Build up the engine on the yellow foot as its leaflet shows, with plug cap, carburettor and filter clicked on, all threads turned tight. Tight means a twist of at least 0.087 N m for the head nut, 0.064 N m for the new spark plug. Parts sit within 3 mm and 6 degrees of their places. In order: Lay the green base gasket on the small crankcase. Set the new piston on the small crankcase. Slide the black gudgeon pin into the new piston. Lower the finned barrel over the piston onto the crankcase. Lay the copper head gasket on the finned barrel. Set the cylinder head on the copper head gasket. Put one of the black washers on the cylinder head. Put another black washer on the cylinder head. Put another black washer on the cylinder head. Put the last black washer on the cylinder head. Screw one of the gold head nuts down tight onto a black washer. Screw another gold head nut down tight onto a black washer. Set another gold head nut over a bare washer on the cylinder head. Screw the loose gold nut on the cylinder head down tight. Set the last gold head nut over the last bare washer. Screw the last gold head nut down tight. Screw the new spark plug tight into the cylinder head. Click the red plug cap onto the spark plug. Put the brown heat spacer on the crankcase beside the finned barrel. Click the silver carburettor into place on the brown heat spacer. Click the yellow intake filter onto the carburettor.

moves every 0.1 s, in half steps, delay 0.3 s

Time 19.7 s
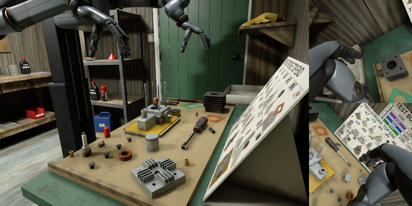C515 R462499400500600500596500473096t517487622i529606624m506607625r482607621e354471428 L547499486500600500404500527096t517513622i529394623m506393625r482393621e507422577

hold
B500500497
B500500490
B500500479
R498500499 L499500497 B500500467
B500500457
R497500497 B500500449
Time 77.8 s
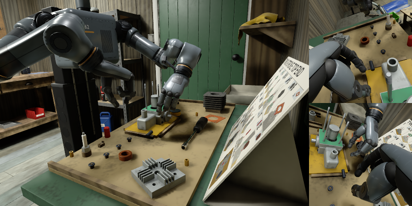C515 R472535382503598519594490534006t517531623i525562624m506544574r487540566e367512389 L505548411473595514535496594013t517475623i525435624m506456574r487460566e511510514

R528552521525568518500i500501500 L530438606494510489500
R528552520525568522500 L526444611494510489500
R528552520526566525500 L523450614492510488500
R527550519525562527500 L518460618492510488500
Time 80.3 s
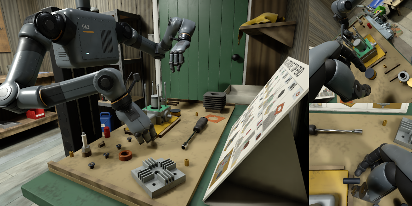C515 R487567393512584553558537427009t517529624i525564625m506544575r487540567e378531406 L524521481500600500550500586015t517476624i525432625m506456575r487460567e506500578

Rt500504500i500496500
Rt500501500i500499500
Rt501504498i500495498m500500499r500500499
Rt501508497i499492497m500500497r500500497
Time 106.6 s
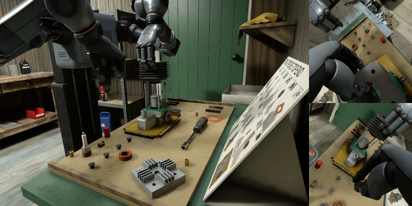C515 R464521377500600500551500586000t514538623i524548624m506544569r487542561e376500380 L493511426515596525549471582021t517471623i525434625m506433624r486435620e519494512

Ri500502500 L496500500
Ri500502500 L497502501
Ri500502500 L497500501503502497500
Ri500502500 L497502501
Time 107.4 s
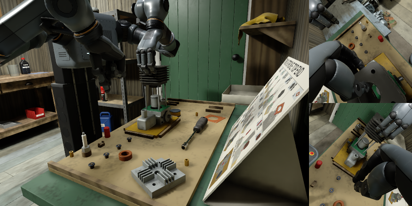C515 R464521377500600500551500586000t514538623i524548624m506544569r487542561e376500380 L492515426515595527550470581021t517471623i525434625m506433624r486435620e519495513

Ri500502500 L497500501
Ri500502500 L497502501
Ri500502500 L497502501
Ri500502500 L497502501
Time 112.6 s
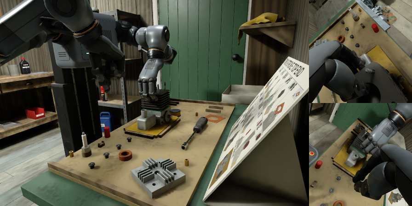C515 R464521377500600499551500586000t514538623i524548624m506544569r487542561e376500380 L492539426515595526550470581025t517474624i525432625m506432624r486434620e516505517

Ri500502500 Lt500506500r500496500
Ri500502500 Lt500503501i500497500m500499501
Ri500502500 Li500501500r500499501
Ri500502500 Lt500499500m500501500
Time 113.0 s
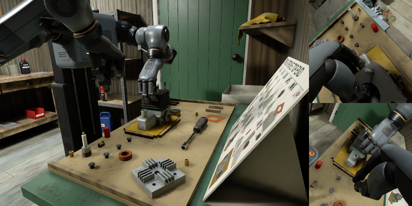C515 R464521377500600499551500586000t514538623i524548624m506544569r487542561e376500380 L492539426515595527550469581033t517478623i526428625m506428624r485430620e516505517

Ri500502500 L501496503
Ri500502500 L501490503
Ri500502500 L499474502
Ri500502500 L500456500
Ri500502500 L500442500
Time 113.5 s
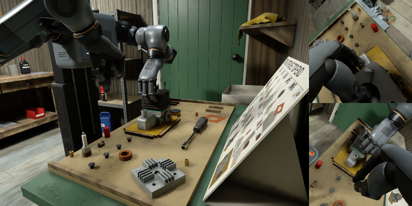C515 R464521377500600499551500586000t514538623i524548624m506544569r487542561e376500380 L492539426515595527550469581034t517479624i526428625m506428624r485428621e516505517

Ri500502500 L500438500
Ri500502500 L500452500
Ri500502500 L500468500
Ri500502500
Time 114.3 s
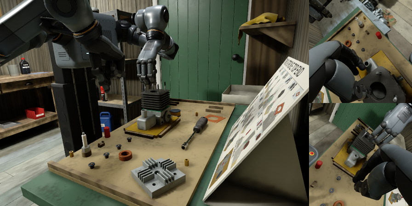C515 R464521377500600499551500586000t514538623i524548624m506544569r487542561e376500380 L492523426515595527550469581034t517479623i526428625m506428624r485428621e518499514

Ri500502500 L500500500t500504501i501494501m500504498r500501499
Ri500502500 Lt500515502i502483502m500517486r501515492
Ri500502500 Lt500526500i502475500m500527467r502529474
Ri500502500 Lt500528498i502475498m500519463r502528456
Ri500502500 Lt500519496m500509469r500513460
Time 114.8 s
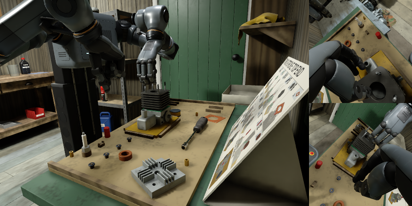C515 R464521377500600499551500586000t514538623i524548624m506544569r487542561e376500380 L492523426515595527550469581037t517481624i526424626m506432623r485429620e518499514

Ri500502500 Li501493498m500503486r500501478
Ri500502500 Lm500502494r500501493
Ri500502500 Lt500501500m500500496r500501495
Ri500502500 Lm500499497
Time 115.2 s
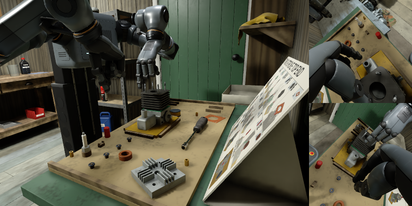C515 R464521377500600499551500586000t514538623i524548624m506544569r487542561e376500380 L492523426515595527550469581069t517512622i529396624m506456580r487459573e518499514

Ri500502500
Ri500502500
Ri500502500 L503500499498498499500t500497501i499508501
Ri500502500 L513498500497496501500t500492502i498514502
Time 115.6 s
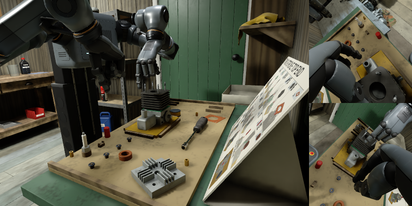C515 R464521377500600499551500586000t514538623i524548624m506544569r487542561e376500380 L492523426515595527550469581071t516513622i529395624m506456575r487460567e518499514

Ri500502500 L530500501496492500500t500489501i498515497
Ri500502500 L554504498492486498500t500489501i499513492
Ri500502500 L570512497489482499500t500490497i499512486
Ri500502500 L579524496488480501500t500489491i499511488
Ri500502500 L580534497489480499500t500488485i499510493
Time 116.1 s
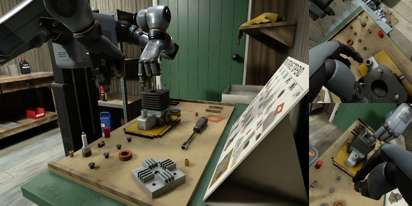C515 R464521377500600499551500586000t514538623i524548624m506544569r487542561e376500380 L497524426514596525546471584052t517503624i527412623m506456575r487460567e519499517

Ri500502500 L576542497489478499500t501489487i500503498
Ri500502500 L573548498488478501500t501490492i500504499
Ri500502500 L570552501488478501500t500499501i500504499
Ri500502500 L569554503488478501500t500491498i499514495m500500498r500500498
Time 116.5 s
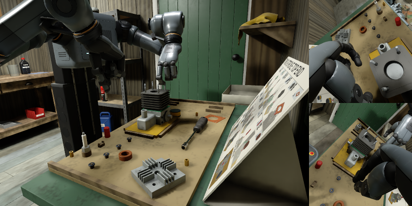C515 R464521377500600499551500586000t514538623i524548624m506544569r487542561e376500380 L511528425511597520535478591032t517489615i527425610m506456575r487460567e519501522

Ri500502500 L569556503488478501500t500496499i500501500m500500501r500499500
Ri500502500 L566558504488476501500t501490496i500505498m500500499r500500499
Ri500502500 L564560505488476501500t500501500i501494503m500500501r500500501
Ri500502500 L565560508488478501500
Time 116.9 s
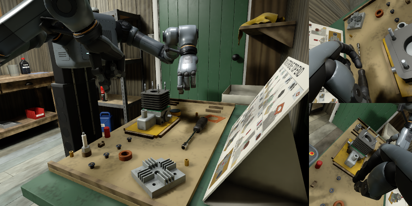C515 R464521377500600499551500586000t514538623i524548624m506544569r487542561e376500380 L526539425506599513519486597020t517481609i526433607m506456574r487460566e518506528

Ri500502500 L564560509490478502500
Ri500502500 L563560511490478502500i500498500
Ri500502500 L560556512492482503500
Ri500502500 L555550514493486501500
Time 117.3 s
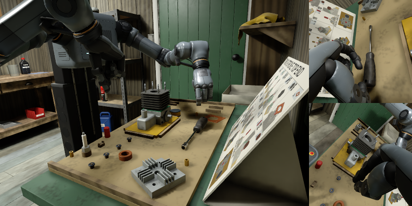C515 R464521377500600499551500586000t514538623i524548624m506544569r487542561e376500380 L543553426502600505500495600017t518477607i526430609m506456575r487460567e514511532

Ri500502500 L542536510496492500500
Ri500502500 L525524507
Ri500502500
Ri500502500
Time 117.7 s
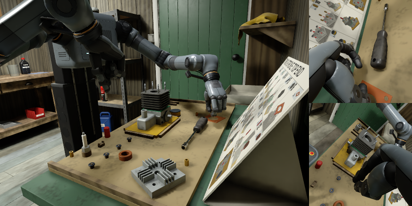C515 R464521377500600499551500586000t514538623i524548624m506544569r487542561e376500380 L554564428500600501489499599019t518478608i526429609m506456575r487460567e513513531

Ri500502500 L500498500
Ri500502500
Ri500502500 L500502500
Ri500502500 L500510500
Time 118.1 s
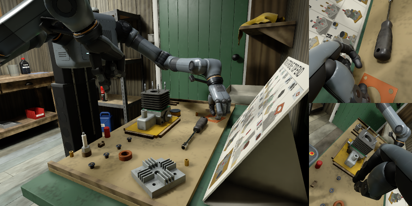C515 R464521377500600499551500586000t514538623i524548624m506544569r487542561e376500380 L557567428500600500488500599019t518478608i526429609m506456575r487460567e513513531

Ri500502500 L500518500
Ri500502500 L500520500
Ri500502500 L500518500
Ri500502500 L500510500
Ri500502500
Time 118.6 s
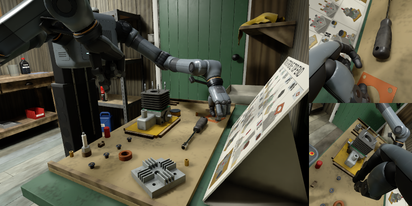C515 R464521377500600499551500586000t514538623i524548624m506544569r487542561e376500380 L557569428500600500488500599019t518478608i526429609m506456575r487460567e512514530

Ri500502500
Ri500502500
Ri500502500
Ri500502500
Ri500502500 L500502500
Ri500502500 L503502499
Ri500502500
Ri500502500
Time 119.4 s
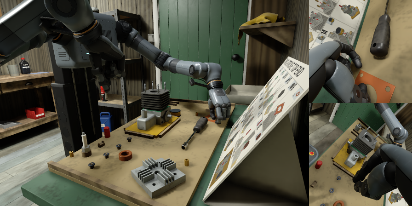C515 R464521377500600499551500586000t514538623i524548624m506544569r487542561e376500380 L557571428500600500488500599019t518478608i526429609m506456575r487460567e512514530

Ri500502500
Ri500502500
Ri500502500 Lt499499500
Ri500502500 L500502500
Ri500502500
Ri500502500 Li500500501
Ri500502500 Lt500495500i499505500
Ri500502500
Ri500502500 Li499505500
Ri500502500 Lt500503500i499505500
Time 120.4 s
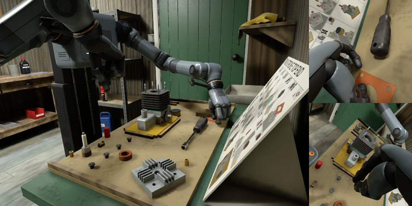C515 R464521377500600499551500586000t514538623i524548624m506544569r487542561e376500380 L558572428500600500488500599018t517478608i526430609m506456575r487460567e512514529

Ri500502500 Lt501501499i500502499
Ri500502500 Lt501495498i500505497m500500497r500500498
Ri500502500 Lt501490497i499508496r500500497
Ri500502500 L500502500t501490497i499509496m500500497r500500497
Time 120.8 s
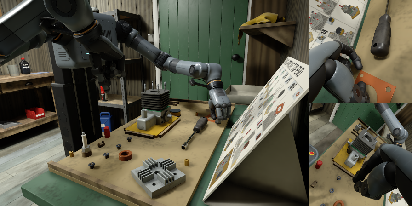C515 R464521377500600499551500586000t514538623i524548624m506544569r487542561e376500380 L557571428500600500488500599013t517475608i526434609m506456575r487460567e512514529

Ri500502500 Lt501489496i499511495m500500497r500500497
Lm500500497r500500497
Li499512495m500500497r500500497
Lm500500497r500500497
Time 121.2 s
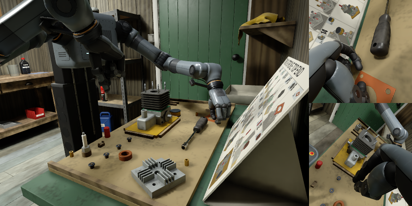C515 R464521377500600499551500586000t514538623i524548624m506544569r487542561e376500380 L557572428500600500488500599012t517474607i526435608m506456572r487460564e512514529

hold
Lm500500497r500499497
hold
hold
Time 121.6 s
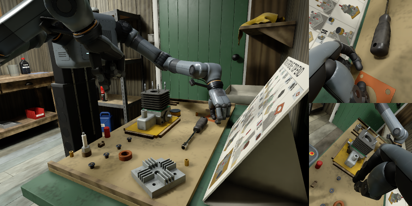C515 R464521377500600499551500586000t514538623i524548624m506544569r487542561e376500380 L557572428500600500488500599012t517474608i526435609m506456568r487460560e512514529

L500500500m500499498r500499499
L500496500
L498486499t501491497i499510496r500499499
L495474498t502495498i500507497m500500499
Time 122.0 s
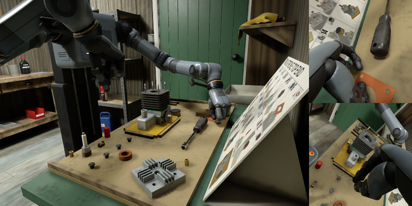C515 R464521377500600499551500586000t514538623i524548624m506544569r487542561e376500380 L557571428500600500488500599012t517474608i526435609m506456565r487459557e512514529

L478454490t502496498i500505498
L462434483
L446418478500496500500
L436406477500494500500t501494497i499506497
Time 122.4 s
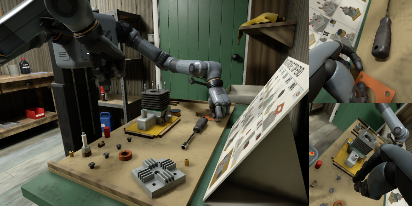C515 R464521377500600499551500586000t514538623i524548624m506544569r487542561e376500380 L556568428500600500488500599012t517474608i526436609m506455563r486457556e513514530

L426402479500490500500t501493497i499507497
L424402483502486501500t502492496i500508496
L419406489502484501500t502491496i499509495
L415412494500482500500t502489496i499511495
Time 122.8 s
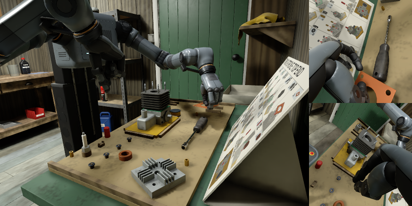C515 R464521377500600500551500586000t514538623i524548624m506544569r487542561e376500380 L546552424500600499485501599012t517474608i526436609m506455563r486457556e513513532

L403426500500482500500t502489495
L396444505501482503500
L391474512502482501500t503489495
L397498514502484501500
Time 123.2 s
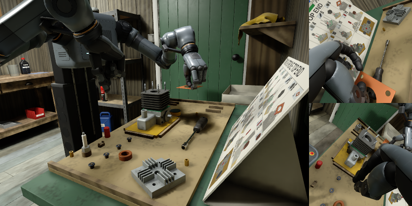C515 R464521377500600500551500586000t514538623i524548624m506544569r487542561e376500380 L529532422501600499473501596012t516474608i526436609m506455563r486457556e514512531

L422512513502488501500
L450516508
L476512504500498500500
Lt503490495i499509495
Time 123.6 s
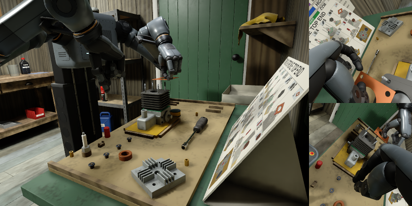C515 R464521377500600500551500586000t514538623i524548624m506544569r487542561e376500380 L507525424501600499461501592012t516474608i526436609m506455563r486457556e511516528

L498500499501500503500t503494497i500506497
Lt503495498i500505498
L500500500
Ri500502500
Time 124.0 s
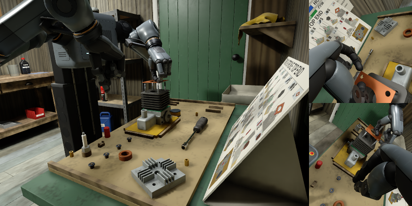C515 R464521377500600499551500586000t514538623i524548624m506544569r487542561e376500380 L500527425501600499458501591012t517474608i526436609m506455563r486457556e509518528

Lt501495497
L500500500503498499500
L502502496505496498500
L501506494505498498500
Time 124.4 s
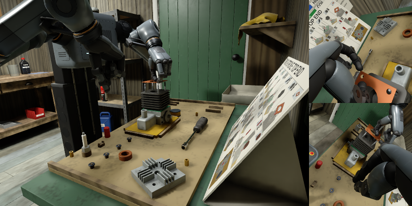C515 R464521377500600499551500586000t514538623i524548624m506544569r487542561e376500380 L500527425500600500458500591012t518474608i526436609m506455563r486457556e509518528

L500508496
L500510500
L501510503
L501510503
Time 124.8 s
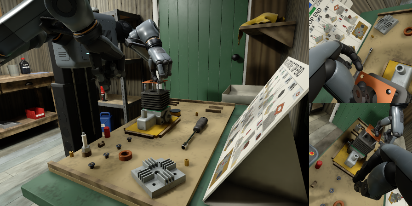C515 R464521377500600499551500586000t514538623i524548624m506544569r487542561e376500380 L500528424501600502456498590012t518474608i526435609m506455563r486457556e509518526

L500510500
L500510500
L500510500
Ri500502500 L500510500
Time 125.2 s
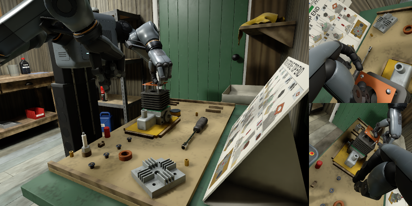C515 R464521377500600499551501586000t514538623i524548624m506544569r487542561e376500380 L500531424501600503457498590012t518474608i526435609m506455563r486457556e508518527

L500510500
L499510502
L499512502
Ri500502500 L500510500
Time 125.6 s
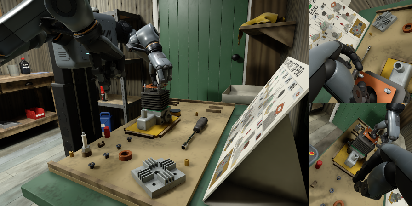C515 R464521377500600499551500586000t514538623i524548624m506544569r487542561e376500380 L500533424501600503457498590012t518474608i526435609m506455563r486457556e508519527

L500510500
Ri500502500 L500510500
Ri500502500 L500510500
Ri500502500 L500506500
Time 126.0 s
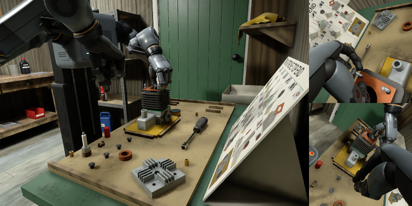C515 R464521377500600499551500586000t514538623i524548624m506544569r487542561e376500380 L500535424501600503457498590012t518474608i526435609m506455563r486457556e507520528

Ri500502500 L500504500
Ri500502500
Ri500502500
Ri500502500
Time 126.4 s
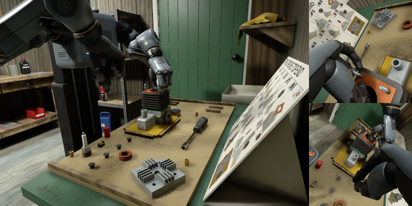C515 R464521377500600499551500586000t514538623i524548624m506544569r487542561e376500380 L500537424501600503457498590012t518474608i526435609m506455563r486457556e507520529

Rt501502500i500505501
Rt501492502i501514504m500499511
Rt498471503i503535504m500507533r500499502
Rt501458501i505553499m500543552r500499504
Rt501458497m500557541r500499505
Rt502474495i502523495
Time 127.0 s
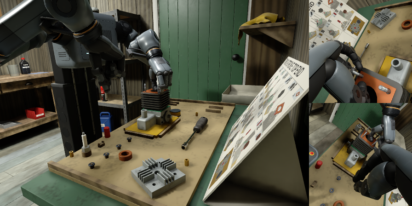C515 R464521377500600499551500586000t515537623i524551625m506543572r487542561e376500380 L500537424501600503457498590012t518474608i526435609m506455563r486457556e507520529

Ri501510497m500522502
Rm500513499
hold
Rt501500500
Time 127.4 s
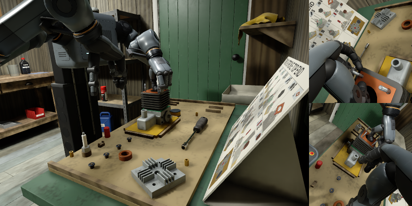C515 R464521377500600499551500586091t516491623i529602625m506594625r487540566e376500380 L500537424501600503457498590012t518474608i526435609m506455563r486457556e507520529

hold
Ri500499500
hold
hold
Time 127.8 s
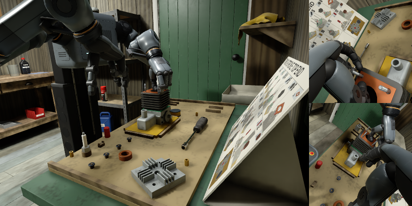C515 R464521377500600499551500586096t517487621i529607623m506607624r487540567e376500380 L500537424501600503457498590012t518474608i526435609m506455563r486457556e507520529

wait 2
Ri500499500
hold
Ri500499501
Ri500499501
Ri500500501
Ri500501499
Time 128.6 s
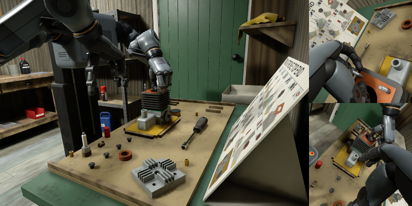C515 R464521377500600499551500586096t517487621i529605623m506607624r487540567e376500380 L500537424501600503457498590012t518474608i526435609m506455563r486457556e507520529

hold
Ri500502499
hold
hold
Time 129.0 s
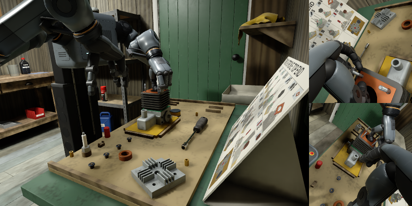C515 R464521377500600499551500586096t517487621i529604624m506607624r487540567e376500380 L500537424501600503457498590012t518474608i526435609m506455563r486457556e507520529

hold
Lt500496498i499504498
Lt500499499i500502499
Lt500501500i500499500
hold
Lt500502500i500498500
Lt500503500i500495500m500501504r500501504
Lm500500506r500501505
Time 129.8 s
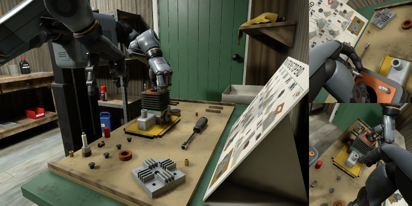C515 R464521377500600499551500586096t517487621i529602625m506607624r487540567e376500380 L500537424501600503457498590013t518474608i526435609m506455563r486457556e507520529

Lt500501500i500498500m500499507r500500506
Rt500509502i500501500m500497500 Lm500500506r500501505
R507506494499502502500t500515502i499494500m500492500 L499492502m500501505r500501505
R517516488499506502500t500518502i499490500m500487500 L499484502m500501504
